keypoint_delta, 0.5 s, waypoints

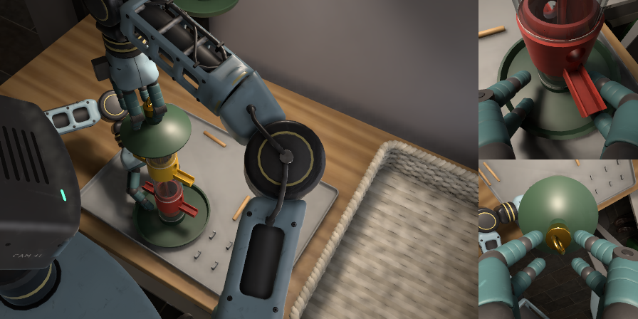R -152 603 537, 0 100 -1, 47 0 -88, 33, tips 19 -24 131, 19 25 131, -19 24 131, -19 -24 131. L -159 934 578, 46 64 -61, -80 0 -60, 60, tips 19 38 131, 19 -38 131, -19 -38 131, -19 38 131. Base. Camera 970, 1 81 59, 100 -1 0

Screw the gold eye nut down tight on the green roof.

R500505501507499492495499509t500506500i500495500m500496500r500504500 L500506499496500498503499504t500500500i500500500m500504500r500496500 B500500500
